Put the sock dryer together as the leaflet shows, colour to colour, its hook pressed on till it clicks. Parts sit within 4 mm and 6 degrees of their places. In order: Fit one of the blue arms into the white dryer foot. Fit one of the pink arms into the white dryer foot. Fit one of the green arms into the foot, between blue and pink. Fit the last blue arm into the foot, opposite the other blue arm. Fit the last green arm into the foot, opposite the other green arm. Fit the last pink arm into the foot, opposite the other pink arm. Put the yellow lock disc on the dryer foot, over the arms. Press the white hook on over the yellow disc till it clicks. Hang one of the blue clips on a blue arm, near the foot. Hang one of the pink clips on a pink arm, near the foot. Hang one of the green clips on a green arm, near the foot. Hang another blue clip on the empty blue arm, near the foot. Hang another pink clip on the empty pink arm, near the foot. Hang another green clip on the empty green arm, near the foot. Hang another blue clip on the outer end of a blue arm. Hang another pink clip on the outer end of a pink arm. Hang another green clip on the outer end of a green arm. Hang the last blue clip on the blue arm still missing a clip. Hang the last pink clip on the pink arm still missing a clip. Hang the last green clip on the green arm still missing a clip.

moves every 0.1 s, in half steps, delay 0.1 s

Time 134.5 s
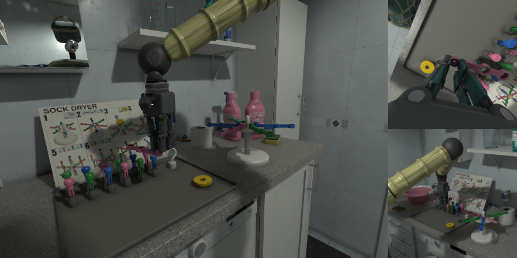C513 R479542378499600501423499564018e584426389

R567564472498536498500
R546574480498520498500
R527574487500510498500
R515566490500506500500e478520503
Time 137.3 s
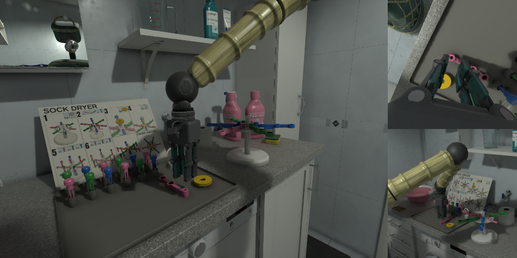C513 R489559374497600495412500547026e590436395

R486494504490432503500
R489496505490434501500
R491496507492438499500
R491498505492440499500
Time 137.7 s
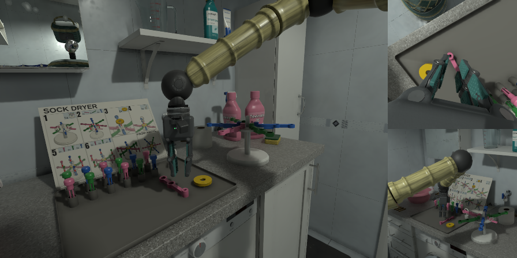C513 R486558375501599487400500498026e591445399

R490500503492442499500
R489502505494444497500
R489506505494448497500
R489516505494454497500
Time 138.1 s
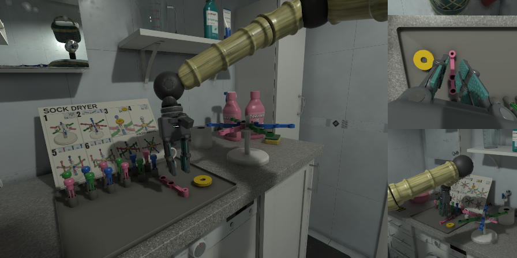C513 R484558377509598483410500456026e587451399

R491520505496466497500
R494520503500484498500
R498516500
R502510498500498500500
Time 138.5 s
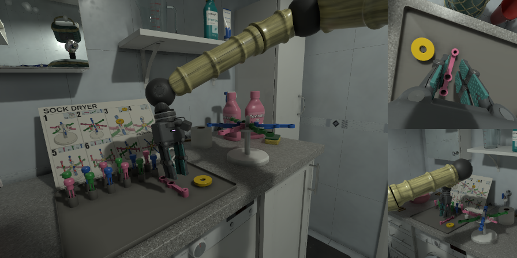C513 R483562378514597482421500438026e583455399

R502506500
R500502500
hold
hold
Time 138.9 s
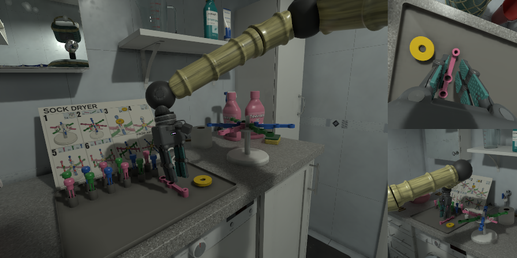C513 R483563378514597482422500438026e583456399

hold
R500516498
R500530498
R500536500
R500528500e492510499
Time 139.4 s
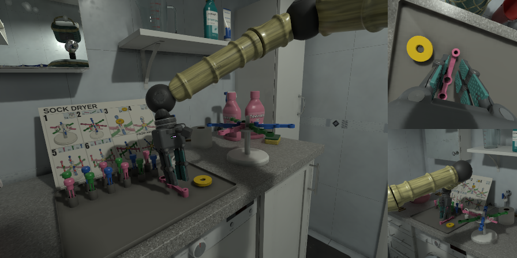C513 R483567377514597482422500438026e582459399

R500520498e494506499
R500512498e496502498
R500506500e498504500
hold
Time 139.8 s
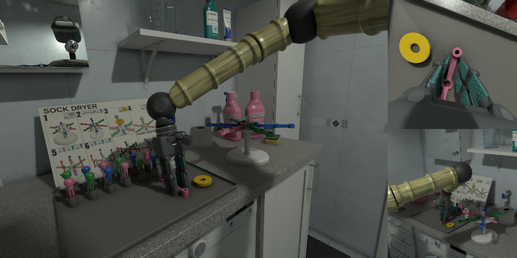C513 R483571377514597482422500438026e581460399

hold
R500500500500500500474
hold
hold
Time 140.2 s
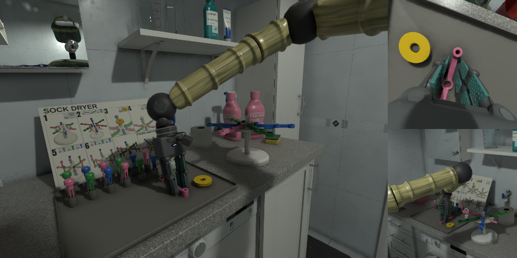C513 R483571378514597482422500438022e581460399

hold
R500500498
hold
hold
R500480500
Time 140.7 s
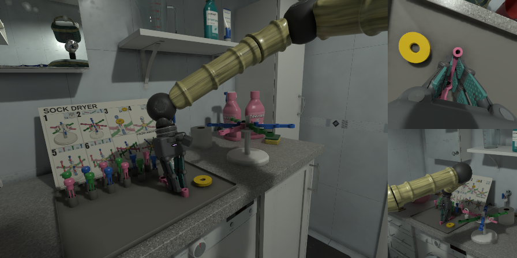C513 R483571378514597482422500438011e581460399

R502458500
R509430505500502500500
R518408512500506500500
R532396528500512500500
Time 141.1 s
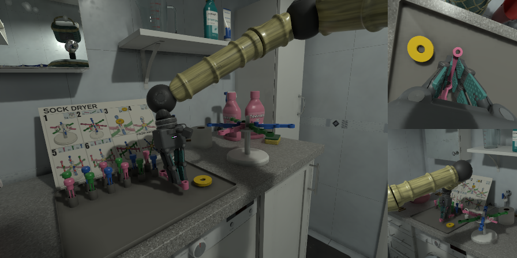C513 R484560378514597482421500439011e587452399

R547398541500518500500
R565406553500526500500
R576418561498534498500e599456504
R581432569498540498500e603468504
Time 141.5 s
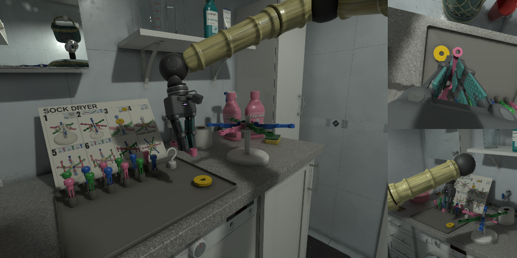C513 R496539388510598481412500453011e606442401

R583442573500548498500e609482503
R589452574500554498500e613486499
R592460576498558498500e612490495
R592464578498560500500
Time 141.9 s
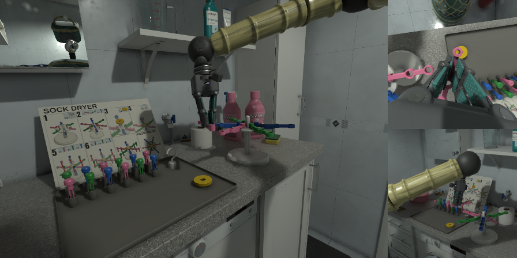C513 R514527404502597477401500488011e631439400

R592470580500562498500
R594476577500562498500
R592478578500560500500
R592482578500556500500
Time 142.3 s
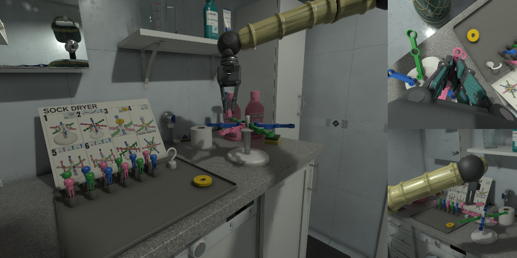C513 R535521421492597478406500535011e655441397

R589488574500550498500
R581496569500544498500
R572504562502536498500
R561514553502526498500
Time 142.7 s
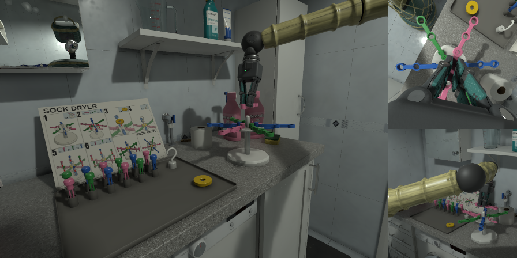C513 R554519437484597482425501567011e671446393

R551524542500520500500
R536532530500512500500
R522536519502506500500
R509532509502504498500
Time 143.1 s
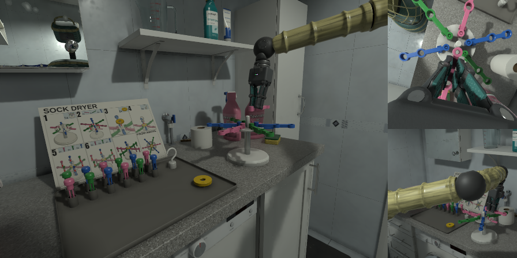C513 R565525446482597484435501576011e676450392

R502524500
R500512498
R500506498
hold
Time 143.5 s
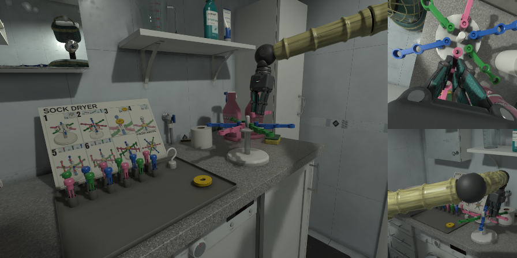C513 R566530447483597484436501577011e676451392

hold
hold
hold
hold
R498498496
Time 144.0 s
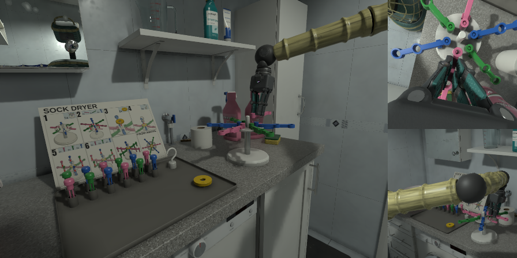C513 R566530447483597484436501577011e676451392

hold
hold
R498498498
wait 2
R500508498500500502500
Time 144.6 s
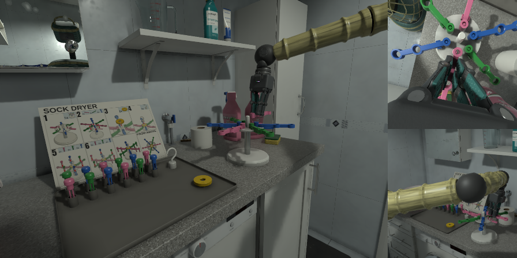C513 R565530447483597484436501577011e675451393

R498518496
R498522496
R500522498
R500520498
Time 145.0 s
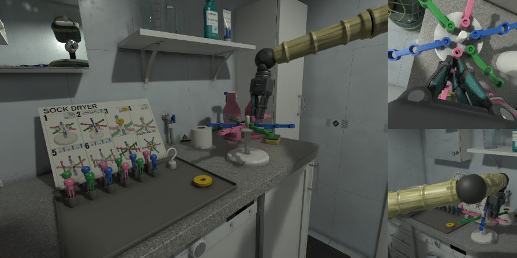C513 R565534447482597484436500577011e675452393

R498520496
R498512498
R498506498
hold
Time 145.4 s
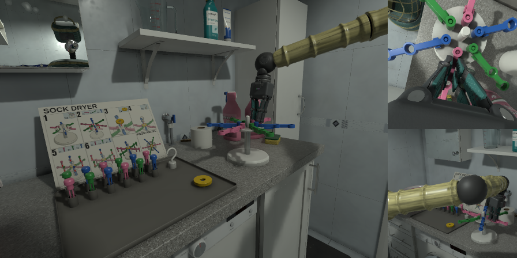C513 R565538447482597484436500577011e675453393

R500500496
hold
hold
R498500498500500500510
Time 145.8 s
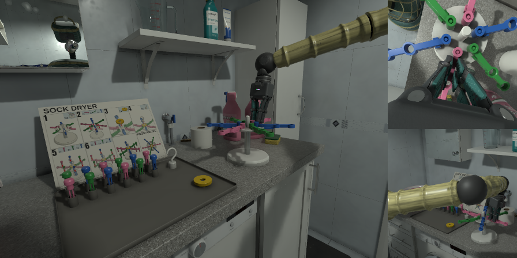C513 R565538446482597485436500577011e675453393

R498500498500500500507
hold
hold
R500496498
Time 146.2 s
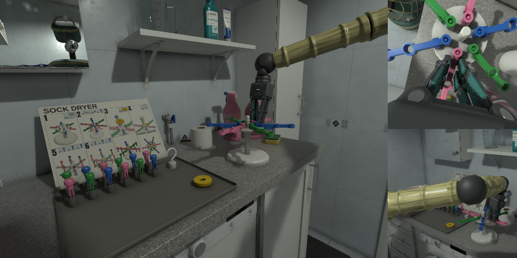C513 R565538446482597485436500577019e675453393

R500480498
R495460495
R484442484
R468432470502500498540
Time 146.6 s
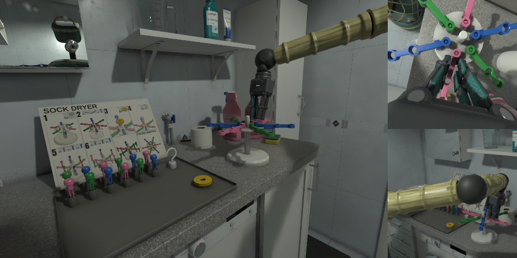C513 R564531445482597485436500577019e675451392

R443442446503500496540
R420460425503500494540
R411482416505502493533
R409494412507502493500
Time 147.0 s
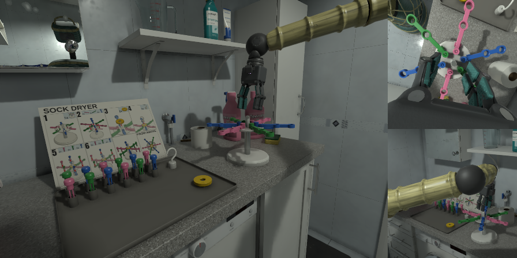C513 R549522431486598488436500577070e667442394

R409504410507500491500
R409510412507500491500
R409518414507502491500
R409526414507502493500
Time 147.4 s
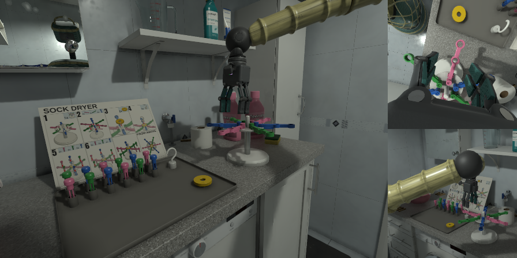C513 R529524412493600494437500578070e646432396

R413538416505502493500
R418550419505500493500
R425568426505500495500
R432582436504500498500
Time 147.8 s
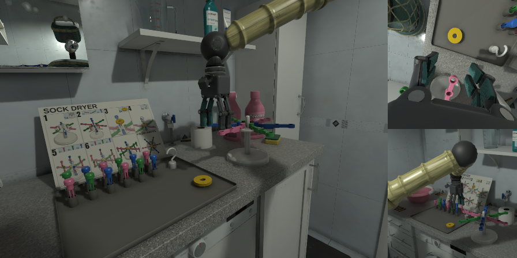C513 R511535395499600499438500578070e621427396

R450594452
R466598466500500500500
R480588482
R489570491
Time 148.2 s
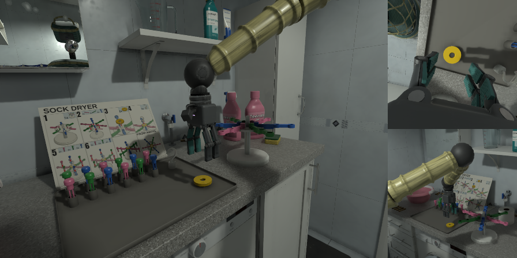C513 R502555387501600500438501578070e604434397

R498548496
R502528500
R502514502
R500508500
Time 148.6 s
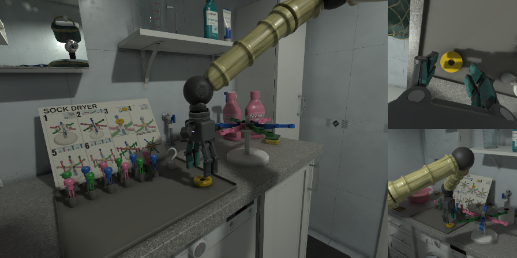C513 R502563386500600500438500578070e601438398

hold
hold
hold
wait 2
R500500502
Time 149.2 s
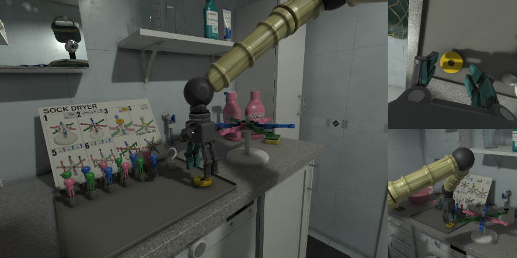C513 R502564386500600500438500578070e601438398

hold
hold
hold
R502518496
R503534494
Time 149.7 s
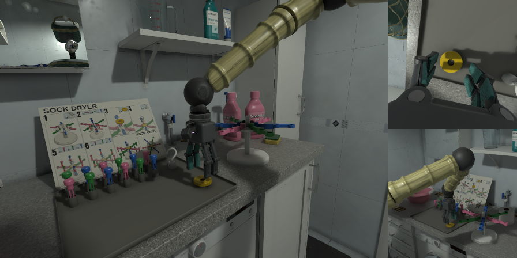C513 R502564387500600500438500578070e600439399

R503534496
R500522498
R500512498
R500506498
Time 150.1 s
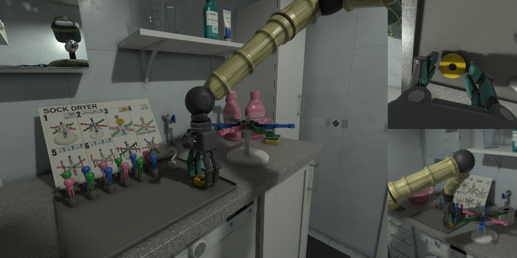C513 R503571386500600500438500578070e599441399

hold
R500502500
R500500500502500500460
R500500500502500500460
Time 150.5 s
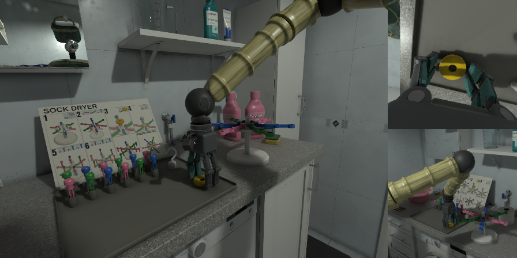C513 R503571386500600500438500578070e598441399

R500500498500500500460
R500500498500500500490
R500500500500500500490
R500500500500500500490
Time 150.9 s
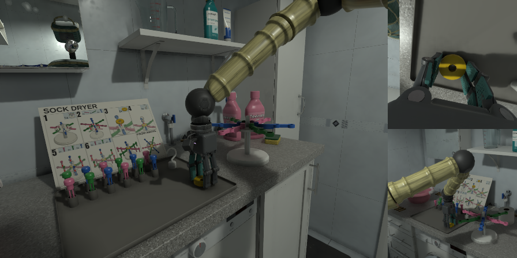C513 R503571386500600500438500578055e598441399

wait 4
R500480498
R500458500
R504428503
R511404509
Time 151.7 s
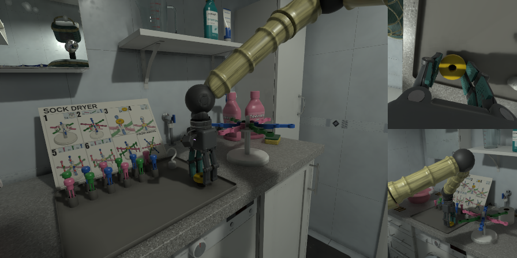C513 R503565386500600500438499578055e602437398

R521388522
R534386534
R548394549
R559406559
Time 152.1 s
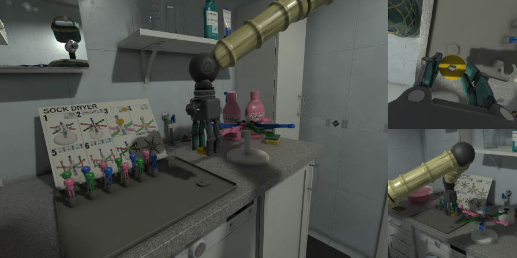C513 R509541392499600500438499578055e619428396

R569420570
R576432578
R580446583
R583456585
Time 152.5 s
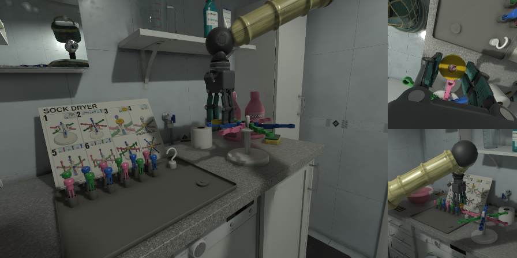C513 R524525407499600500438499578055e640427395

R583466585
R580474579
R571486572
R562500563502502498500
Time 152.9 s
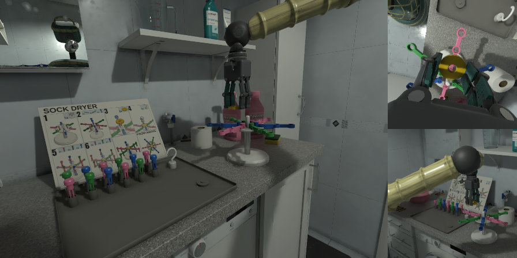C513 R542518425499600500438499578055e656431393

R546518547
R530528533502500498500
R518530518
R507524505
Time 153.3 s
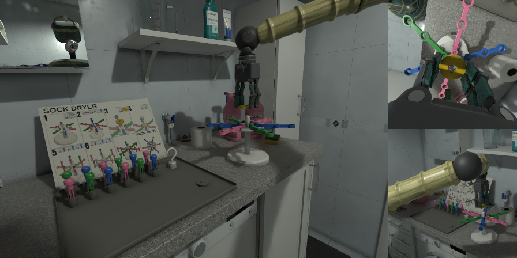C513 R551522434500600500438500579055e661435393

R500516500
R500508498
hold
hold
